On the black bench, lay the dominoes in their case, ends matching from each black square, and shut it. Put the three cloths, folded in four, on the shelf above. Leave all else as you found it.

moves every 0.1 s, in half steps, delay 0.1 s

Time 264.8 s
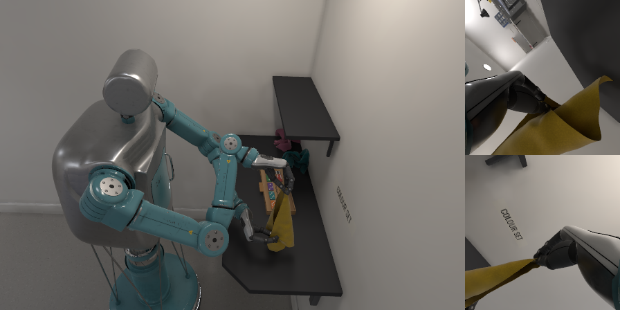C537 R547657412542579454589455504000t514547624i522551626m503550627e489671376 L544708404596509474526500596000t513457625i521451625m504450625e483682506

hold
hold
hold
hold
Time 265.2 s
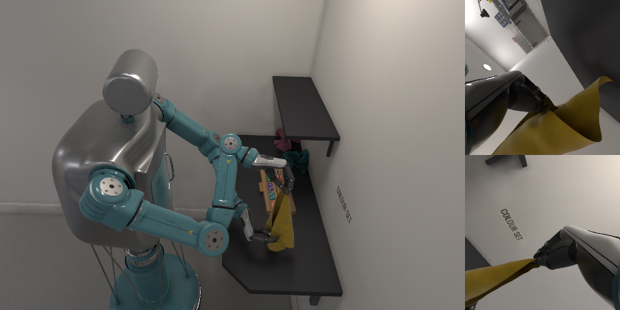C537 R547657412542579454589455504000t514547624i522551626m503550627e489671376 L544708404596509474527500596000t512456625i522453625m503450626e483682506

hold
hold
hold
hold
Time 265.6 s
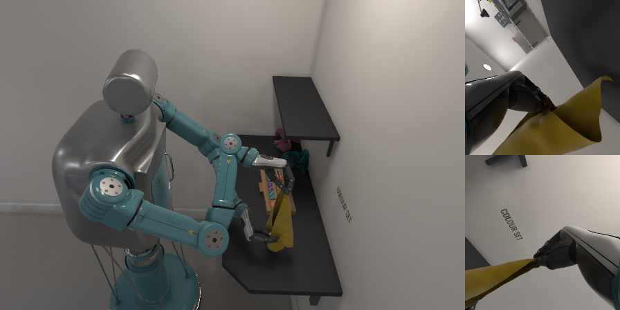C537 R547657412542579454589455504000t514547624i522551626m503550627e489671376 L544708404596509474527500596000t512456625i522453625m503450626e483682506

hold
hold
hold
hold
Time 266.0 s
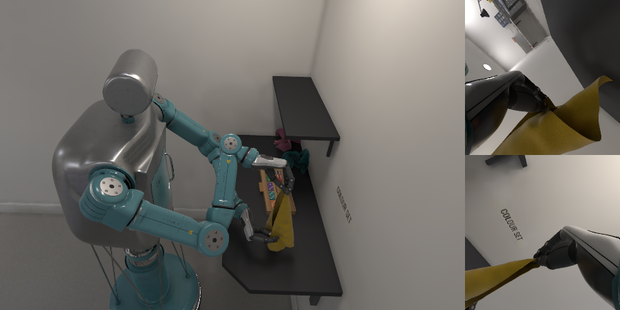C537 R547657412542579454589455504000t514547624i522551626m503550627e489671376 L544708404596509474527500596000t512456625i522453625m503450626e483682506

hold
hold
R501502497 L493498503501500502500
R503504492501502502500 L485496507501500506500
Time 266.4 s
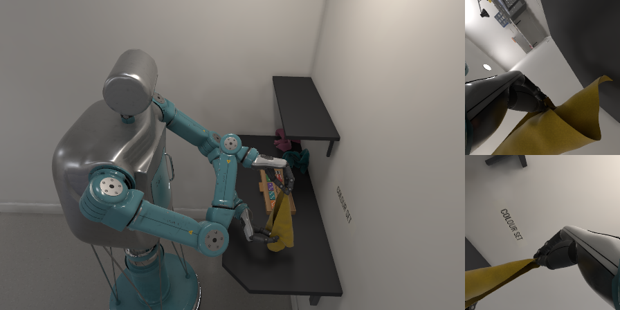C537 R547657412542579454589455504000t514547624i522551626m503550627e489671376 L543708404596509474526500596000t512456625i522453625m503450626e483682506

R505506487503502503500 L478494510502500510500
R506508484504502505500 L472492510504500514500
R505508482504504505500 L470492511505502515500
R505508482506504504500 L469492514505502515500
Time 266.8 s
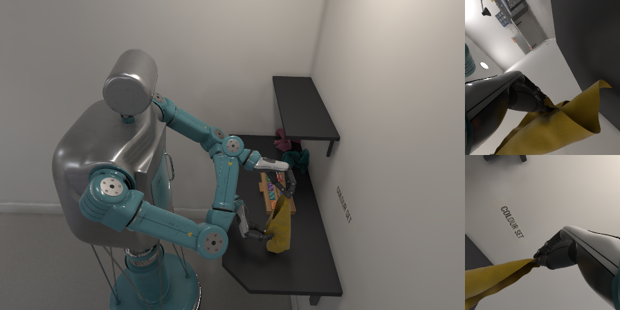C537 R548658410539581456590457501000t514547624i522551626m503550627e489671375 L538707406595517474527500596000t512456625i522453625m503450626e485679510

R505508482506504504500 L469492514504500514500
R503508483504502505500 L470492511504500514500
R505508482504502505500 L472488510505500515500e519466513
R506508484506504504500 L473484512505500515500e521460513
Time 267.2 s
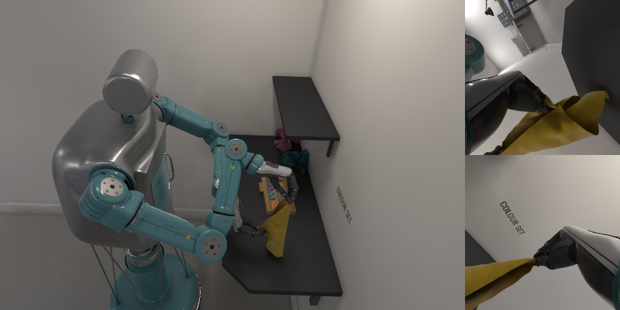C537 R549660406535584458592460498000t514547623i522551626m503551627e488672373 L531706409592528474527500596000t512456625i522453625m503450626e488673514

R505508482506504504500 L474480511505500515500
R505508482504502505500 L476478511505500515500
R505508482504502505500 L476476511506500517500
R506508484504504505500 L475476509504500518500
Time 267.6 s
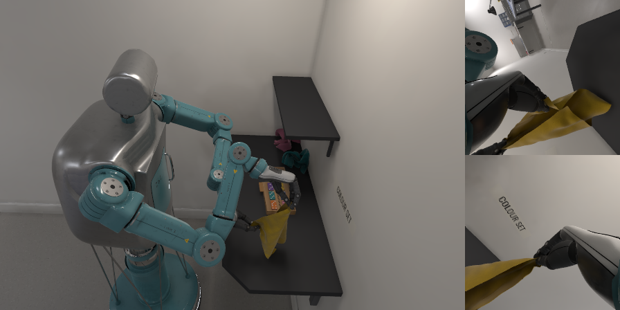C537 R550662402532586461593463494000t514547624i522551626m503551627e487673371 L526702412589539475527500596000t512456625i522453625m503450626e492665517

R506508484504504505500 L475476509503500516500
R506508484506504504500 L478474510505500515500
R505512482506502504500 L482470508506502517500
R505508482506502504500 L485468505506500517500
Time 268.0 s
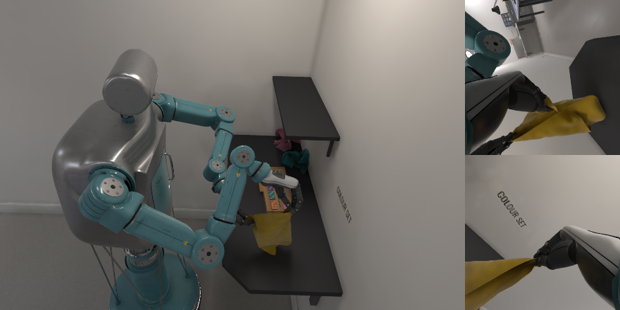C537 R551664399528589464594467491000t514547624i522551626m503551627e487674370 L520697414583551477527500596000t511456625i522453625m503449626e495657518

R505508482504502505500 L486468504505500515500
R505508482504504505500 L486468504505500515500
R505508482506504504500 L489466505505500515500
R505508482506502504500 L488466503505500515500
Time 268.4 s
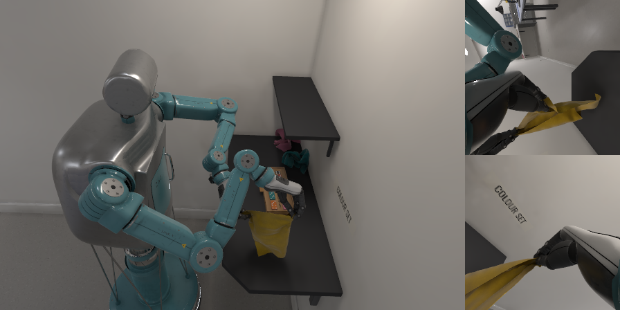C537 R552665395524591467595470487000t514547624i522551626m503551627e486675368 L517690415576561479527500596000t511456625i522453625m503449627e498647518

R505508482504502505500 L490466502503500516500e508444499
R506508484503502503500 L494464501503500516500e506442495
R506508484503504503500 L497464499505500515500
R505508482506504504500 L498464496505502515500
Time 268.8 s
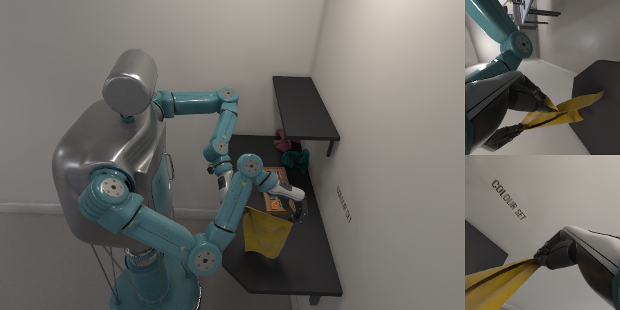C537 R553667391521593469595473485000t514547624i522551626m503551627e485675367 L515683416569570480527500596000t511456625i522453625m503449627e499636518

R505508482506502504500 L500464496505502515500
R505508482504502505500 L501464497504500514500
R505508482504502505500 L501464497504500514500m503518489
R506508484506502504500 L498466496504500514500
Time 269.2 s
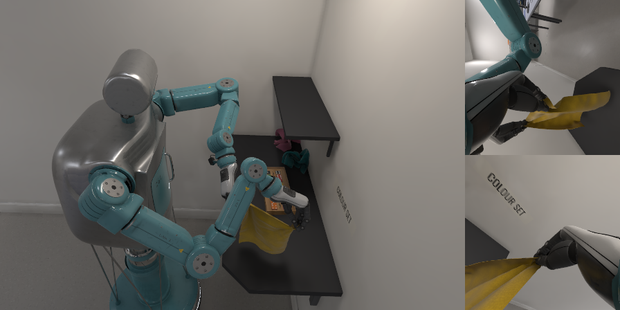C537 R554669388517595473596477482000t514547624i522551626m503551627e485676365 L515676415561577482528500596000t511455625i522453625m503449627e500625517

R504506485503504503500 L499472498503500512500
R504504489 L499480498501500508500
R504502494 L498488501
R503502497500500500500
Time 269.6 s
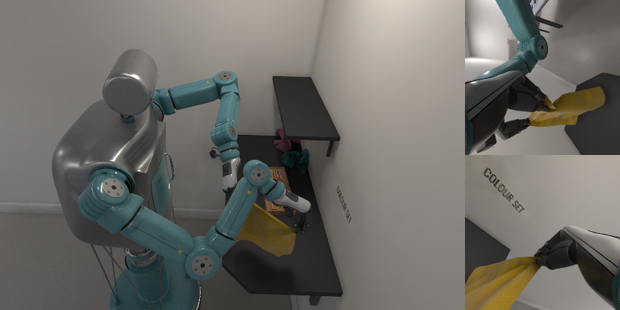C537 R555670386515596475596479480000t514547624i522551626m503550627e484676364 L515670414555582484528500596000t511455625i522453625m503448627e499617515

hold
R501500497
L498500501500500500500
Lt510457475m503520488
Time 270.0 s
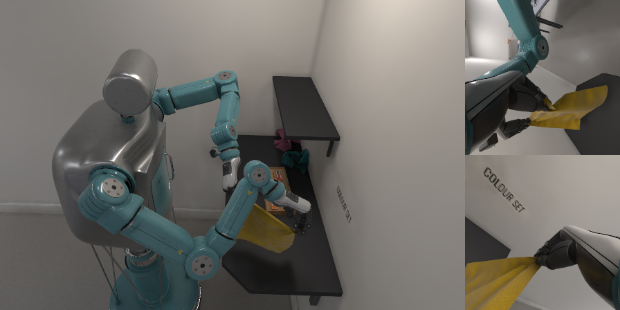C537 R555670385515596475596480480000t514547624i522551626m503550627e484676364 L515670414555582484528500596000t511455624i522453625m503447628e499617515

hold
hold
hold
hold
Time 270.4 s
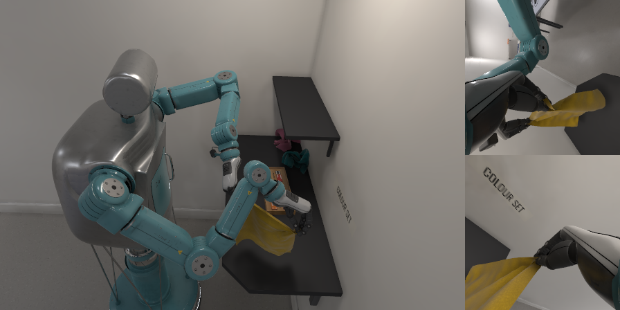C537 R555670385515596475596480480000t514546624i522551626m503550627e484676364 L515670414555582484528500596000t510455624i522453625m503447628e499617515

hold
hold
hold
hold
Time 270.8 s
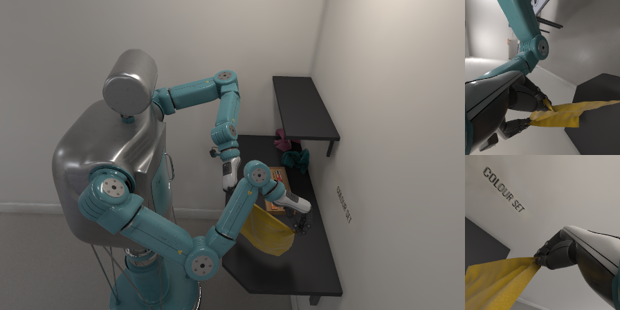C537 R555670385515596475596480480000t514546624i522551626m503550627e484676364 L515670414555582484528500596000t509454624i522453624m503446629e499617515

hold
hold
hold
hold
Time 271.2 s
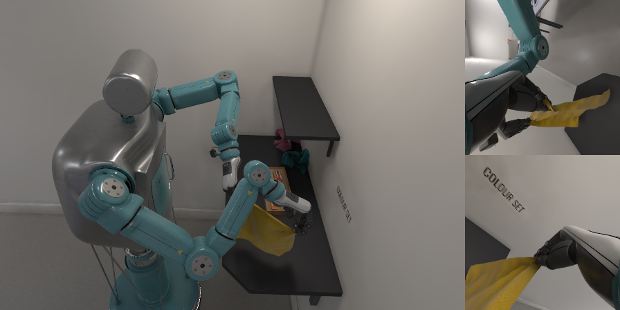C537 R555670385515596475596480480000t514546624i522551626m503550627e484676364 L515670414555582484528500596000t509454624i522453624m503446629e499617515

hold
hold
hold
hold
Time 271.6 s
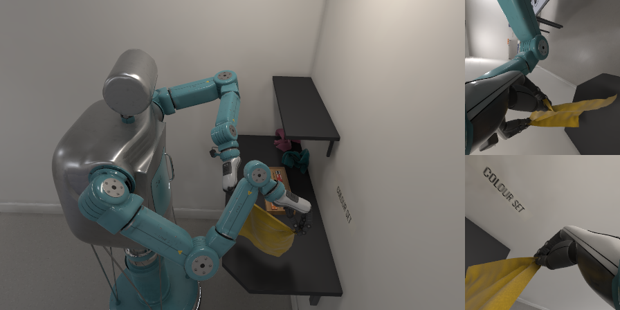C537 R555670385515596475596480480000t514546624i522551626m503550627e484676364 L515670414555582484528500596000t509454624i522453624m503446629e499617515

hold
hold
hold
hold
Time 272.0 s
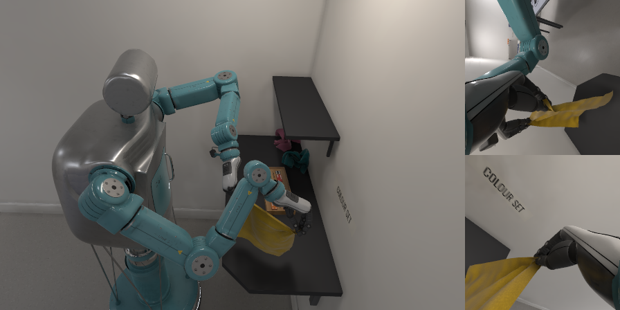C537 R555670385515596475596480480000t514546624i522551626m503550627e484676364 L515670414555582484528500596000t509454624i522453624m503446629e499617515

hold
hold
hold
hold
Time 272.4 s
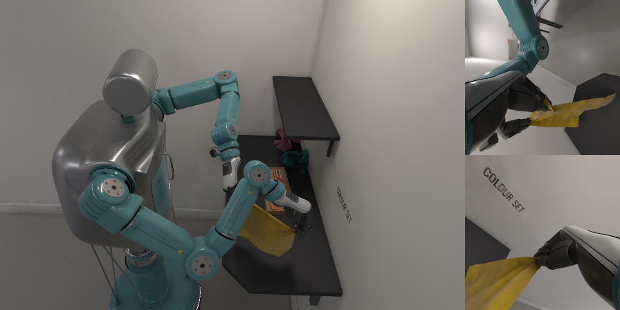C537 R555670385515596475596480480000t514546624i522551626m503550627e484676364 L515670414555582484528500596000t509454624i522453624m503446629e499617515

hold
hold
hold
hold
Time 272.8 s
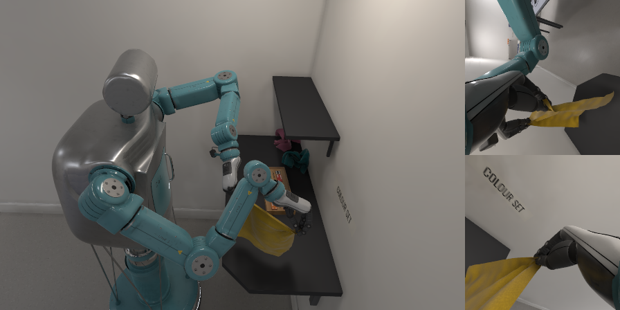C537 R555670385515596475596480480000t514546624i522551626m503550627e484676364 L515670414555582484528500596000t509454624i522453624m503446629e499617515

hold
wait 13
R502506499502500499500 L499508503
R503512501504500498500 L502514504
R503518503503500497500 L503522507
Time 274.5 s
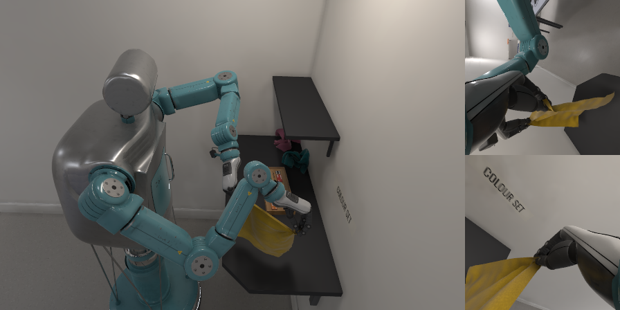C537 R555671385515596476596480480000t514546624i522551626m503550627e484676364 L515671414555582484528500596000t509454624i522453624m503446629e499617515

R502524505504500494500 L503526507
R502528505504500494500 L503528507
R503526507505498496500 L506528508
R506524508505498496500e489512494 L507528510
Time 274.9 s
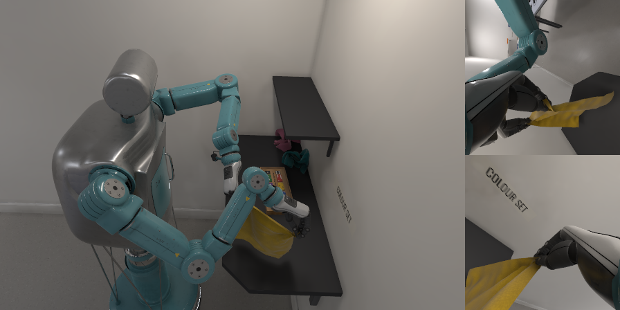C537 R555676387518596479595477479000t514546624i522551626m503550627e481680364 L516676416555582484528500596000t509454624i522453624m503446629e499621516

R508522512505500496500e492508497 L508524512
R509518516e498502501 L509518516
R511514519e503496503 L512516521
R512510523e508492503 L512514523
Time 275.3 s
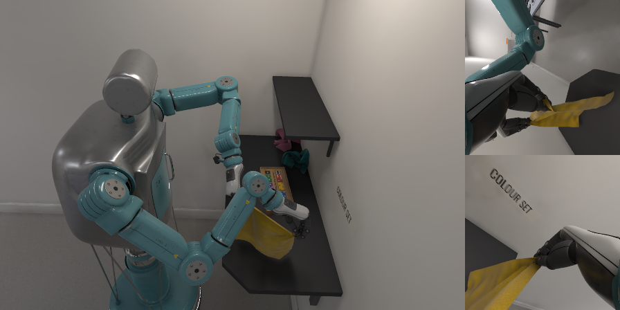C537 R557681390520596481595476479000t514546624i522551626m503550627e480682364 L518681418555582484528500596000t509454624i522453624m503446629e499624518

R512510523e509492505 L512512523
R512510521e509494509 L513510525
R512512523 L512510523
R514512522 L512510523
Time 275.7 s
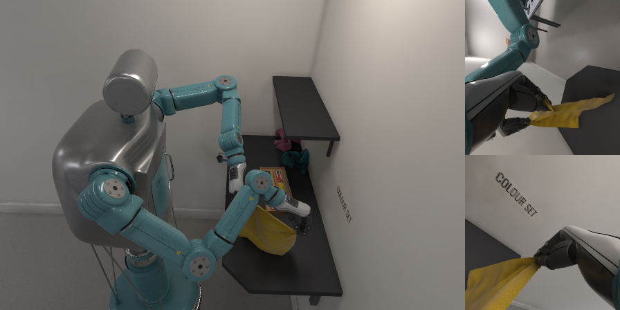C537 R560683394520596481595476479000t514546624i522551626m503550627e481680365 L521683423555582484528500596000t509454624i522453624m503446629e498625523

R512510523 L512510523
R510508517 L511508519
R508506512 L508506514
R504502505
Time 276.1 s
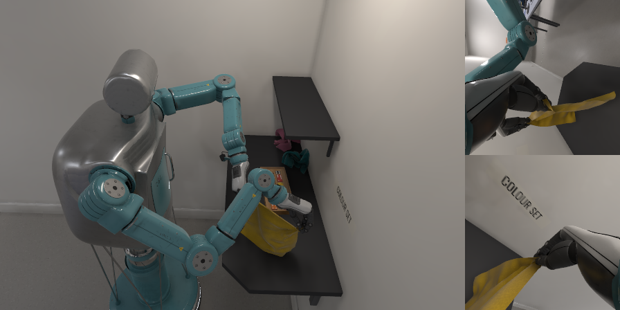C537 R562685399520596481595476479000t514546624i522551626m503550627e483680369 L523685428555582484528500596000t509454624i522453624m503446629e496625526

hold
R500500500 L498500501
hold
hold
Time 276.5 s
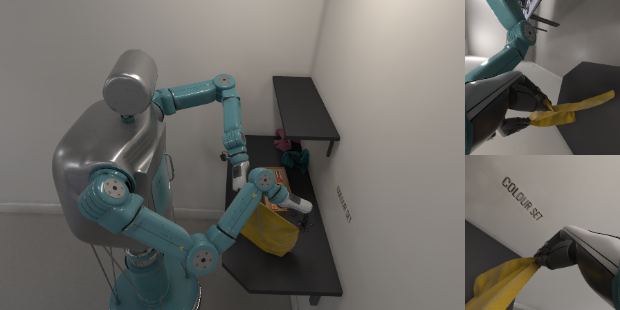C537 R563685399520596481595476479000t514546624i522551626m503550627e483679369 L523685428555582484528500596000t509454624i522453624m503446629e496625527

hold
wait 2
R503504503 L502504505
R506510508 L507508510
R508514518 L509514516
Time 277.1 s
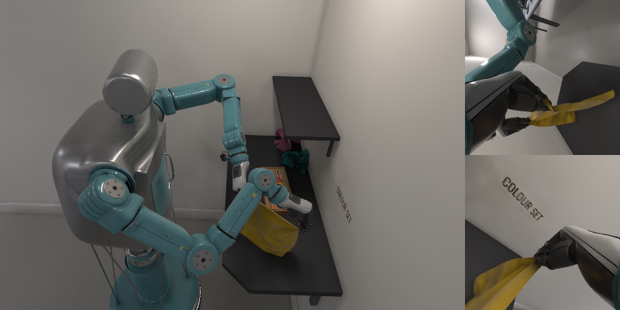C537 R563685400520596481595476479000t514546624i522551626m503550627e483679370 L523686428555582484528500596000t509454624i522453624m503446629e496625527

R510516522 L509518520
R511518524 L510520522
R512520523 L512518523e494494511
R512518523 L512518523e494492511
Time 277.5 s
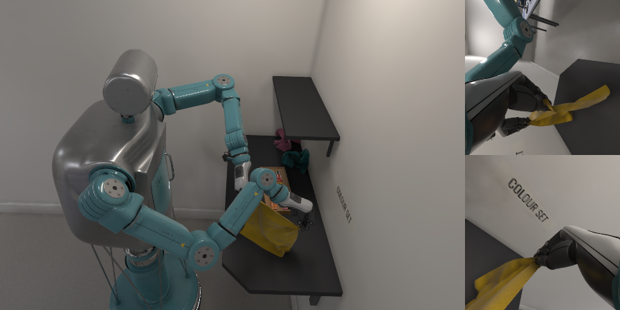C537 R565689404520596481595476479000t514546624i522551626m503550627e483679373 L526689432555582484528500596000t509454624i522453624m503446629e495627530

R512518523 L513516525e493496514
R513516525 L513516525e493500514
R514514527 L513514525501500502500e493498510
R513514525 L513512525
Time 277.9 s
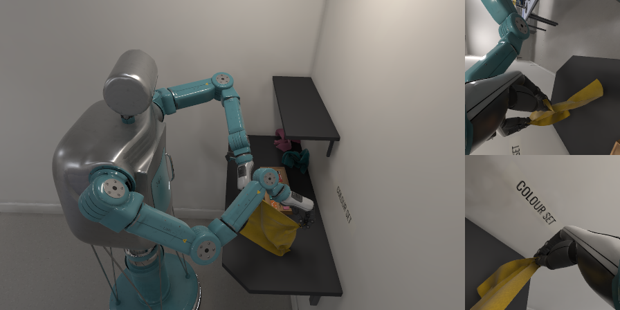C537 R567693409520596481595476479000t514546624i522551626m503550627e484679377 L528693438555582484528500596000t509454624i522453624m503446629e494626532

R513514525 L513514525
R514516522 L513516525
R515516524e511488510 L515516524
R512520521e514486502 L513518520
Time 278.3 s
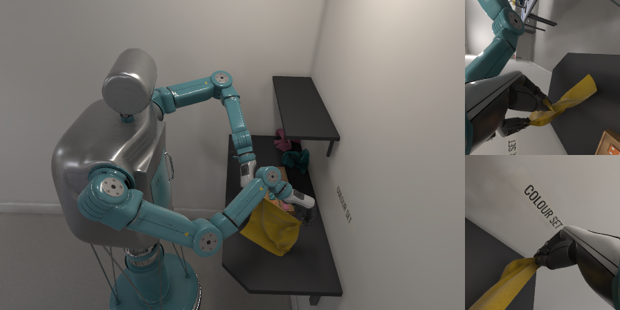C537 R570696414520596481595476479000t514546624i522551626m503550627e485676382 L531696443554582484528500596000t509454624i522453624m503446629e492625534

R510522517e513484501 L510522517
R510524517e512484501 L510524517
R510524517e511482504 L510524517
R510526517e510484507 L510524517e496524511
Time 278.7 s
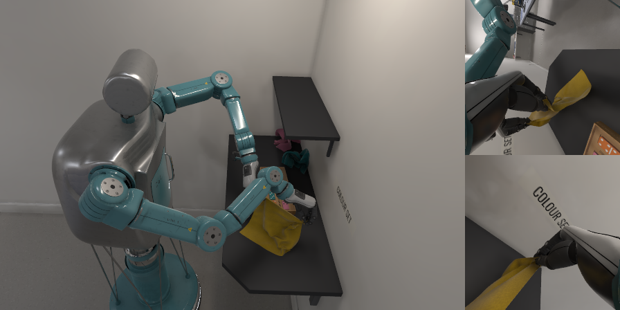C537 R573700418520596481595476479000t514546624i522551626m503550627e487673383 L534701447555582484528500596000t509454624i522453624m503446629e492626535

R510524517e510482508 L509524516e492538517
R510524517e509482511 L508526518e492538517
R509522516e510482513 L510524517e493526510
R508520512e508486512 L508520514
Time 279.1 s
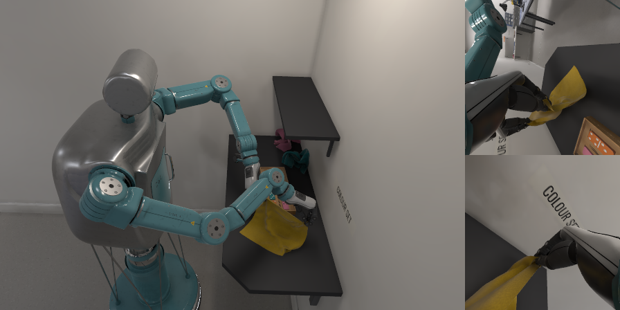C537 R575706422520596481595476479000t514546624i522551626m503550627e489669385 L536706451554582484528500596000t509454624i522453624m503446629e491632538

R506514508e504490509 L506514508
R502506505e502494505 L502506505
R501502502e501498502
Re500502500
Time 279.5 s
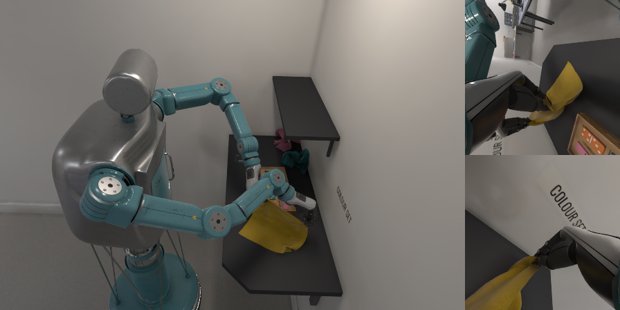C537 R576709424520596481595476479000t514546624i522551626m503550627e490667387 L537709453555582484528500596000t509454624i522453624m503446629e490635538

hold
R500498500 L500500500
R500492500498500501500 L500498500
R500488500e508486499 L500496500
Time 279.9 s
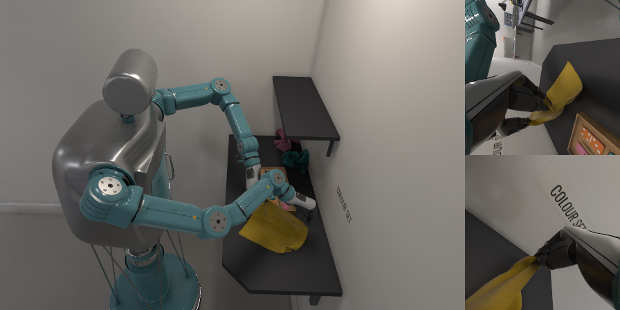C537 R576709424520596481595476479000t514546624i522551626m503550627e490667387 L537709453555582484528500596000t509454624i522453624m503446629e490635539

R499480503498500501500e514480496 L500492500
R499474503496502502500e514474496 L500490500
R499472503496502502500e514470498 L500488500
R499470503497502503500e513468499 L500488500
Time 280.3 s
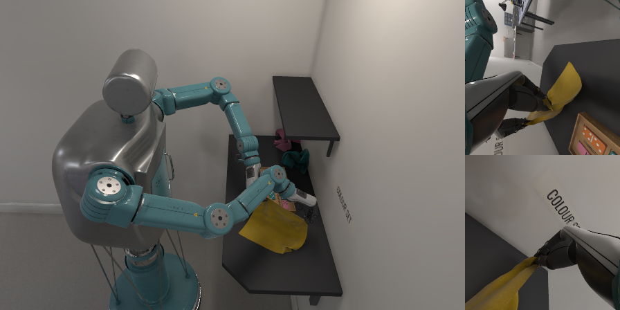C537 R576705424519596479595477479000t514546624i522551626m503550627e493663386 L537708453555582484528500596000t509454624i522453624m503446629e490634539

R498470501497502503500e513468499 L500490500
R497470503497502503500e513468501 L500490500
R497472503497500503500e512468501 L500490500
R499470503496500502500e512466501 L500490500
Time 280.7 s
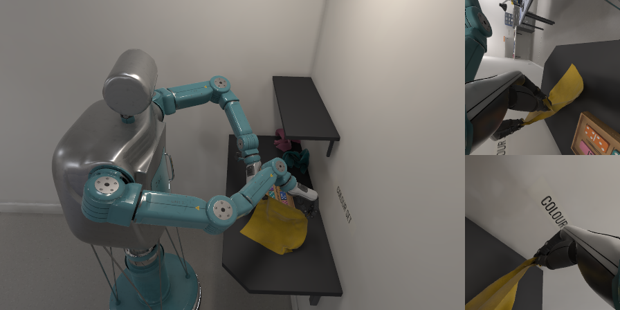C537 R575699425517596477595478478000t514546624i522551626m503550627e495656386 L537705453555582484528500596000t509454624i522453624m503446629e490633539

R498470501496502502500e510464502 L500488500
R498470501497502503500e509466505 L500490500
R499470503497502503500e508466507 L500490500
R497472503496502502500e508466507 L500490500
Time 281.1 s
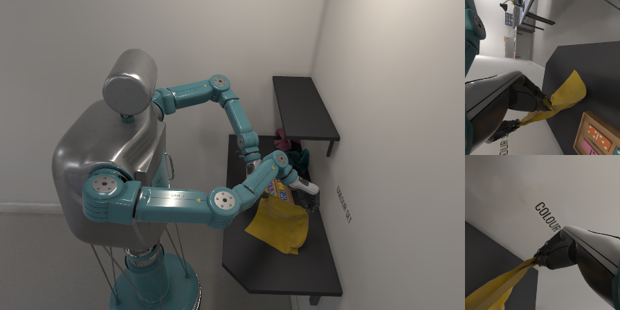C537 R575692425515595474595479478000t514546624i522551626m503550626e497649386 L537703453555582484528500596000t509454624i522453624m503446629e489631540

R499478503496502502500e505472506 L500490500
R498484501e504480505 L500494500
R498492501 L500498500
hold
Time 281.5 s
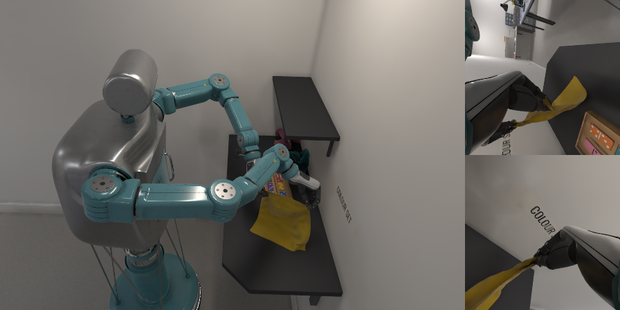C537 R575688426514595472595480478000t514547624i522551626m503550627e498643387 L537701453555582484528500596000t509454624i522453624m503446629e489630540

hold
hold
R500500500498500501500
hold
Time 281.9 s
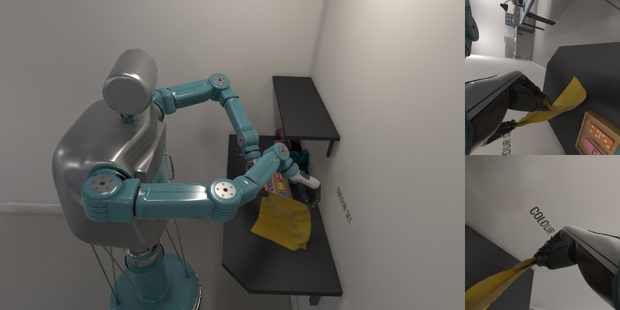C537 R574687426514595472595480478000t514547624i522551626m503550626e498643387 L537701453555582484528500596000t509454624i522453624m503446629e489630540

hold
hold
hold
hold
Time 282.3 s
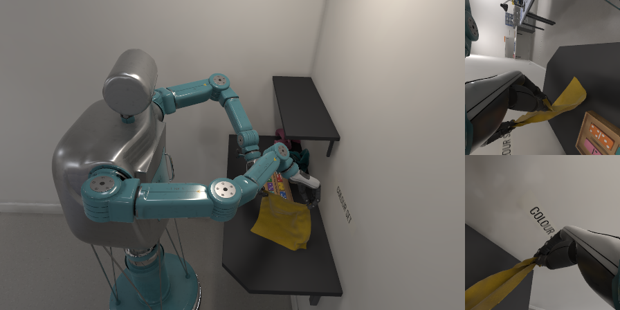C537 R574687426513595471595480478000t514547624i522551626m503550626e498643387 L537701453555582484528500596000t509454624i522453624m503446629e489630540

hold
hold
hold
hold
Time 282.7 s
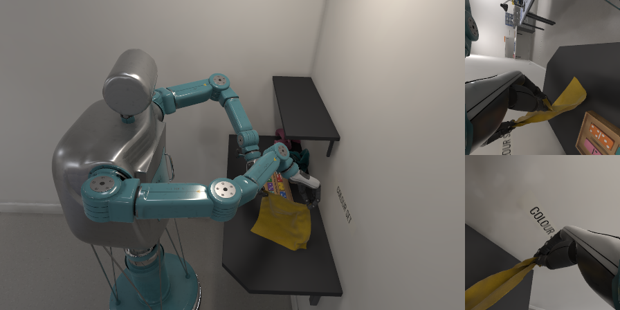C537 R574687426513595471595480478000t514547624i522551626m503550626e498643387 L537701453555582484528500596000t509454624i522453624m503446629e489630540

hold
hold
hold
hold
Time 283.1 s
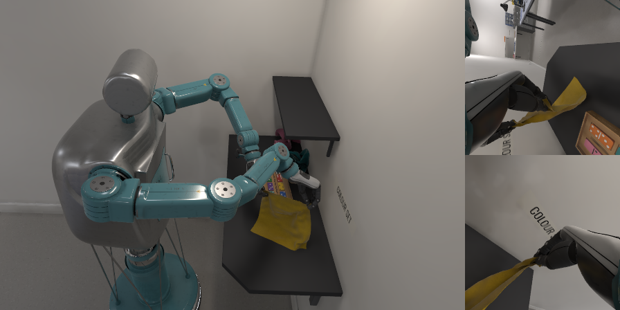C537 R574687426513595471595480478000t514547624i522551626m503550627e498643387 L537701453555582484528500596000t509454624i522453624m503446629e489630540

hold
hold
hold
hold
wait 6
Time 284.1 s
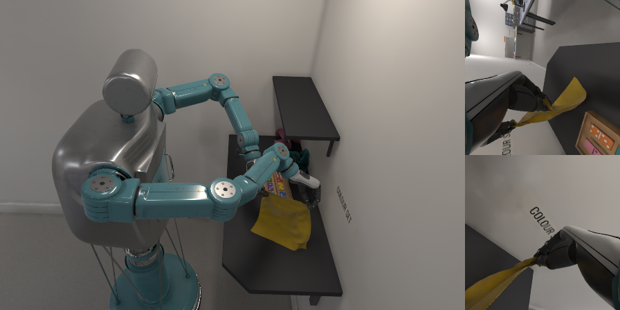C537 R574687426513595471595480478000t514547624i522551626m503551627e498643387 L537701453555582484528500596000t509454624i522453624m503446629e489630540

hold
hold
hold
hold
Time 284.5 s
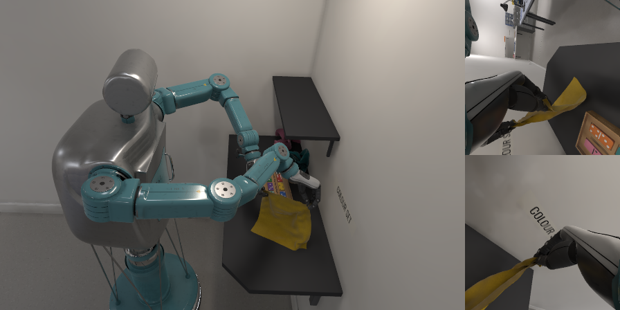C537 R574687426513595471595480478000t514547623i522551626m503551627e498643387 L537701453555582484528500596000t509454624i522453624m503446629e489630540

hold
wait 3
R500494496498502501500 L499492498
R500488491497504503500 L498482495
R498480486495506504500 L496472491
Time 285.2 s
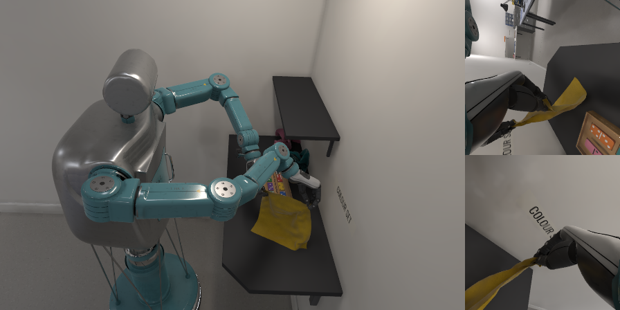C537 R574686425513595470595480477000t514547623i522551626m503551627e498642387 L537700452555582484528500596000t509454624i522453624m503446629e489630540

R496476482494508505500 L494466487
R495474478494508505500 L493462485
R495476478492508506500 L493462485
R494480476492508506500 L493464485
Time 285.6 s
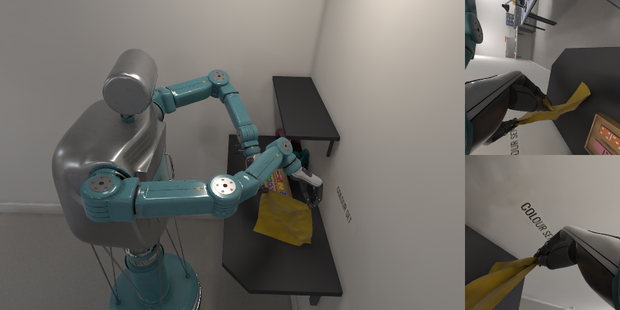C537 R573681421507594466595483473000t514547623i522551626m503551627e499640388 L536693450555582484528500596000t509454624i522453624m503446629e489626540

R492482477493508503500 L493464485499500498500
R490484474 L491464484e501474493
R487488471 L489466481e502472490
R486492469 L490470478
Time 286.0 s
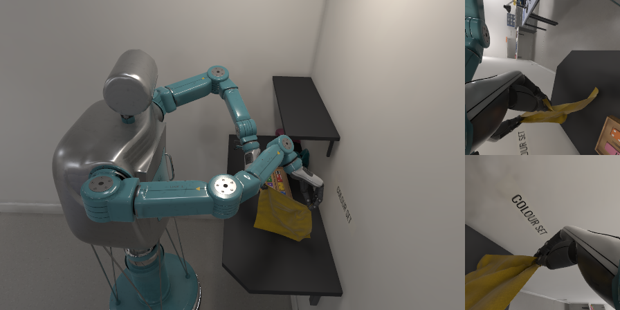C537 R571678416504592462594483470000t514547623i522551626m503551627e499638386 L534685447555582484528500596000t509454624i522453624m503446629e489621539

R484494470 L487472475
R482496471 L484476474
R484496470 L482478471
R484496470 L482478471
